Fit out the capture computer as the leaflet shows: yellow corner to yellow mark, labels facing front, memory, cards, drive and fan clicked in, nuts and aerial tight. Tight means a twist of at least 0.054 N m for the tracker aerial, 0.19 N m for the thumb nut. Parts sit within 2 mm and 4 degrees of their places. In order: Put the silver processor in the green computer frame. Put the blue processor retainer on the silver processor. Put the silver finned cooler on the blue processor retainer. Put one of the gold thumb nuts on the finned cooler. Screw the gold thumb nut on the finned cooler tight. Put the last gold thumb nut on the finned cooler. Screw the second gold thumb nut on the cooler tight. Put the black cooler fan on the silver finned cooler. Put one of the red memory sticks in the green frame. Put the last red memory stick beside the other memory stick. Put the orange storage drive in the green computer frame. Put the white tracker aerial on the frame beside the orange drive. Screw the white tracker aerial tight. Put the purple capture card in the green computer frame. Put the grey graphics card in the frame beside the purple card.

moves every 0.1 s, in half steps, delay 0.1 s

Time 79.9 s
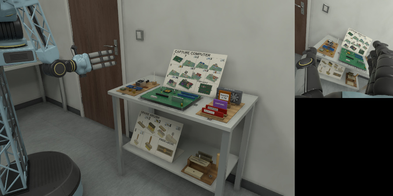C522 R435568551557510581578463450152t500408676i530590678m500590678r470590678e368448486

hold
B500500498
B500500492
B500500483
B500500474
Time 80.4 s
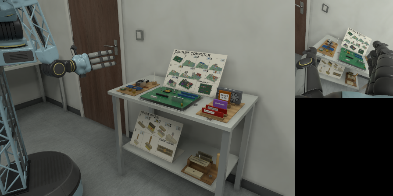C522 R435568548559510580577463448152t500408676i530590678m500590678r470590678e367448484

B500500466
R499500497 B500500458
B500500450
B500500443
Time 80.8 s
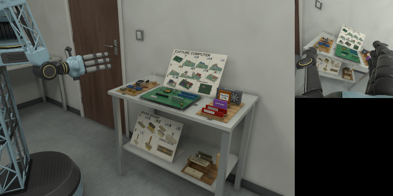C522 R433568535566511574572463441152t500408676i530590678m500590678r470590678e361448479

B500500436
B500500431
B500500426
B500500422
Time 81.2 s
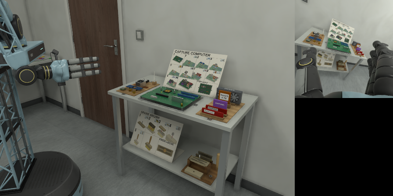C522 R424568507580510559559463428152t500408676i530590678m500590678r470590678e340448466

R501500498 B500500418
B500500416
B500500415
B500500415
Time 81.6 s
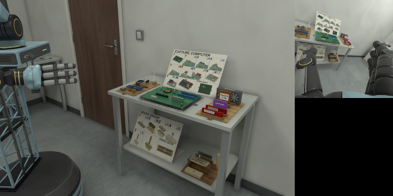C522 R408568478591510539540463416152t500408676i530590678m500590678r470590678e317448458

R499498502 B500500416
B500500417
B500500420
B500500423
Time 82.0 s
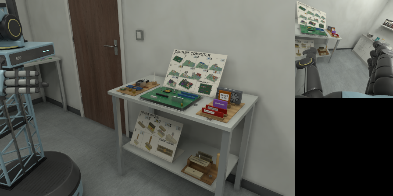C522 R386568455598510517520463409152t500408676i530590678m500590678r470590678e293448456

B500500427
B500500432
B500500438
B500500445
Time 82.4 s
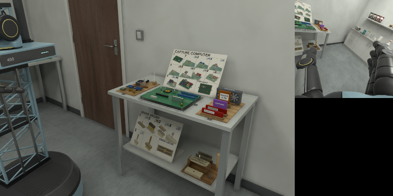C522 R363568439599510498502463407152t500408676i530590678m500590678r470590678e272448458

B500500452
R502500501 B500500460
B500500468
B500500477
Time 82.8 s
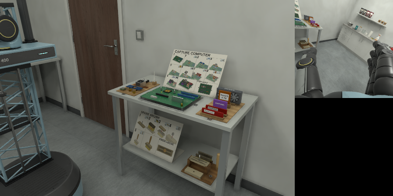C522 R349568432599510487491463407152t500408676i530590678m500590678r470590678e260448461

R501500503 B500500486
R503500503
B504500498
B511500500
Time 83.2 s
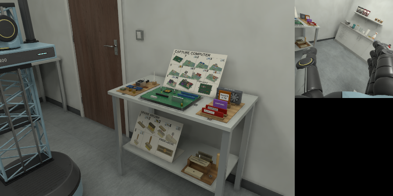C522 R346568431598510484489463408152t500408676i530590678m500590678r470590678e258448462

B519500500
B526500500
B533500499
B540500499
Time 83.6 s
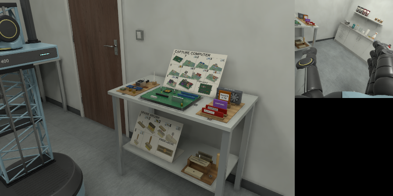C522 R353568425598510484489463408152t500408676i530590678m500590678r470590678e265448456

B547500499
B554500498
B559500498
B564500498
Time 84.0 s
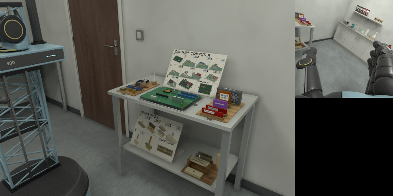C522 R369568411598510483488463408152t500408676i530590678m500590678r470590678e281448443

B568500498
B572500498
B575500497
B577500497
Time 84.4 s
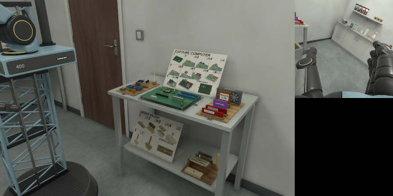C522 R390568393598510483488463408152t500408676i530590678m500590678r470590678e302448426

B578500497
B579500498
B579500497
B578500497
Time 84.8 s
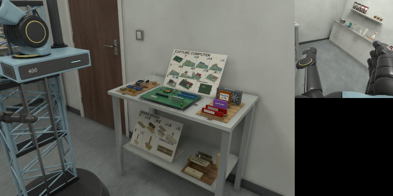C522 R413568373598510482487463408152t500408676i530590678m500590678r470590678e326448406

B576500497
B573500498
B570500498
B566500498
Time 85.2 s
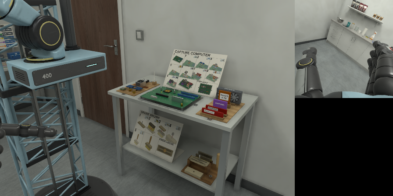C522 R435568353598511482487463408152t500408676i530590678m500590678r470590678e348448387

B561500498
B555500498
B550500498
B544500498
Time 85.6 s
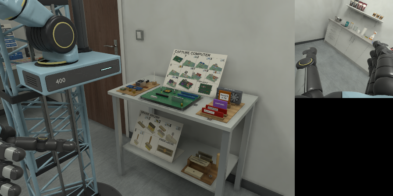C522 R452568338598510481486463408152t500408676i530590678m500590678r470590678e365448373

B537500499
B529500499
B522500499
B514500500
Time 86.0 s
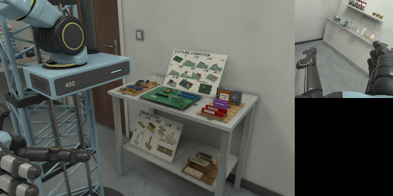C522 R461568330598511481486463408152t500408676i530590678m500590678r470590678e374448364

B507500501
B502500504
B500500511
B500500520
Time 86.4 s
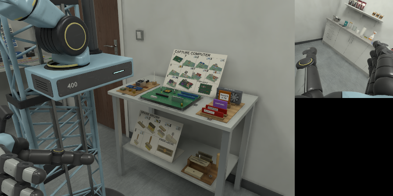C522 R463568329598510482487463408152t500408676i530590678m500590678r470590678e376448363

B500500529
R502500501 B501500537
R502500501 B501500544
B501500551
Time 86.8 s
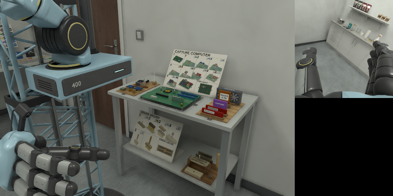C522 R476568334599510491496463407152t500408676i530590678m500590678r470590678e386448359

B501500558
R502498501 B502500565
B502500570
R504500501 B502500575
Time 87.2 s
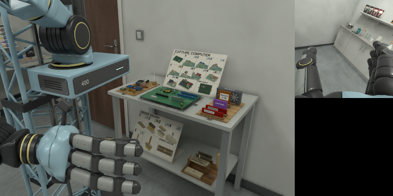C522 R498568346599510509512463408152t500408676i530590678m500590678r470590678e405448356

B502500579
R499500502 B502500582
B502500584
B502500585
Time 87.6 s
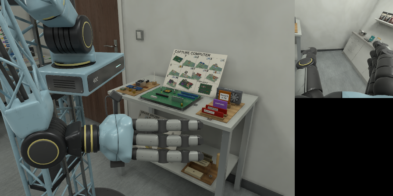C522 R523568368595510530532463413152t500408676i530590678m500590678r470590678e430448355

B502500585
B502500584
B502500583
B502500581
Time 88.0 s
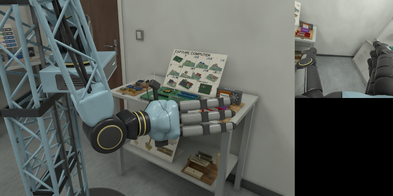C522 R542568395585510552552463423152t500408676i530590678m500590678r470590678e455448361

B502500577
B502500573
B502500568
B502500562
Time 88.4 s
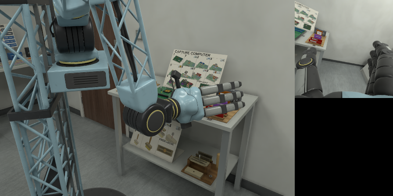C522 R553568419574510566565463433152t500408676i530590678m500590678r470590678e471448369

B502500556
B501500549
R499500497 B501500541
B501500533
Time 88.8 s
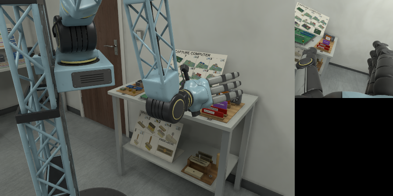C522 R559568442562510578575463445152t500408676i530590678m500590678r470590678e488448380

B501500525
B500500516
R499500497 B500500507
hold
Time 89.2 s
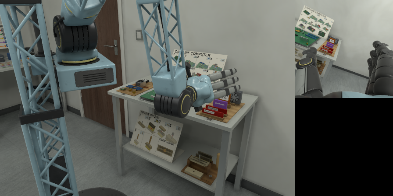C522 R559568449558510581578463449152t500408676i530590678m500590678r470590678e492448384

hold
hold
hold
Ri500505498r500505498
Ri500516492r500516492
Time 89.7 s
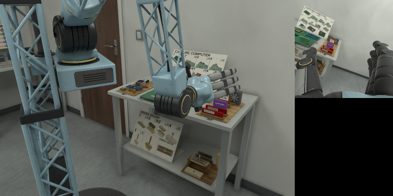C522 R559568448558510581578463449152t500408676i530591678m500590678r470591678e492448384

Ri500522488r500522488
Ri500523486r500523486
Ri500516489r500516489
Ri500513490r500513490
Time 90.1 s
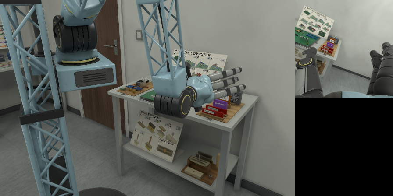C522 R559568448558510581578463449152t500407676i530615664m500590678r470615664e492448384

Ri500509493r500509493
hold
R501500504500498500500t500502500i500503497m500499500r500503497
R499504534499488504500t500505500i500501499m500495500r500501499
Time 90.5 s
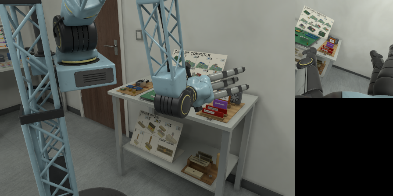C522 R559568448558510581578463449152t500408676i530624657m500590678r470624657e492449384

R500508570496476507500t500508500m500492500
R497510602492462510500t500510500m500490500
R492512620491454514500t500511500m500490500
R484514625489450515500t500509500m500490500
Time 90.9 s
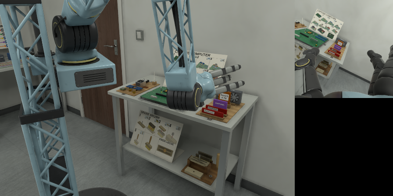C522 R558570466537517591589467469137t500418676i530625657m500579679r470625657e502447393

R477516625487450513500t500507499m500489499
R471516625484448509500t500506499m500490499
R467514626482448509500t500506499m500490499
R462514620480446508500t500507500m500490500
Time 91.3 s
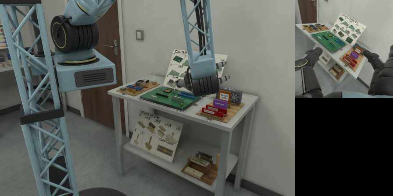C522 R553574492502528596596474506116t500426676i530625657m500566678r470625657e515445411

R458516614481448506500t500508500m500489500
R456516606480448502500t500508500m500488500
R455516603479450499500t500509500m500488500e537492605
R453516604478448495500t500509500m500488497e530496588
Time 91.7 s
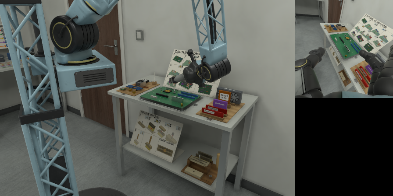C522 R543577514468539586588479542095t500435676i530625657m500553678r470625657e525444432

R447520609475444492500t500509500m500488492e528506568
R443520614473440487500t500509500m500488487e529512565
R444520618471438480500t500509500m500489485e530514575
R442520622473438474500t500509500m500490490e527512589
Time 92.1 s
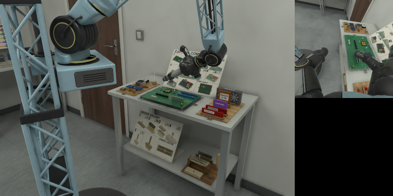C522 R534582533444554563567484573073t500443676i530625657m500539668r470625657e530445442

R441522621475440468500t500510497m500490495e525514603
R441524620478444465500t500511491m500497498e520514612
R441522620481448462500t500512486m500497499e515516614
R443522620485452461500t500511484m500498499e512522616
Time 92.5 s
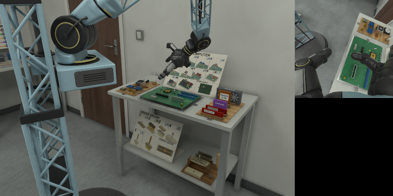C522 R521587560440576524524489596049t500457669i530625657m500530660r470625657e537450467

R439520621489454463500t500510489m500497500e508526616
R438520616493458464500t500508494m500498500e504530613
R440518604496464467500t500505500e503532600
R444514591499468470500t500494504e496528594
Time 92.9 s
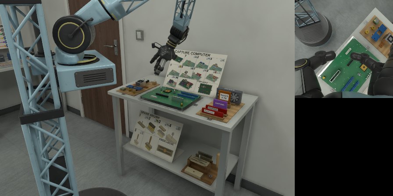C522 R509592583456590503493493600036t500468657i530625657m500527660r470625657e538457490

R442514584501472473500t500496500e477510602
R437516587503472473500t500500499
R432518589503472473500
R426516589504472476500
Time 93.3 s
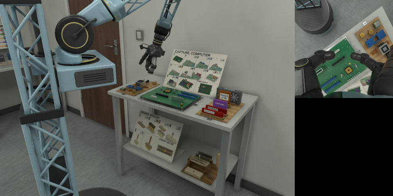C522 R497595601472596496472496596038t500466658i530625657m500527660r470625657e532458512

R423518586506472477500t500503500e430492616
R417518586508472477500t500504499m500497499e428496609
R411520584508472477500t500509497i500495504m500488495r500495504e420500606
R405520582509472478500t500501500i500500501m500499500r500500501e415502602
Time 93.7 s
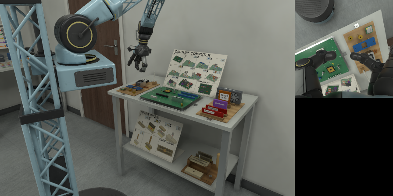C522 R481599619488599496454498589031t500470657i530624657m500524659r470624657e518458535

R406524574509474480500t500501501m500503502
R421522560509480486500m500507503
R440522541506484489500i500501499r500501499
R470514522
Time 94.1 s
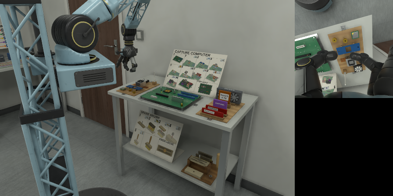C522 R465603632499600499441500581032t500471658i530624657m500527660r470624657e503460551

hold
R503500499
R501500496502500501500
hold
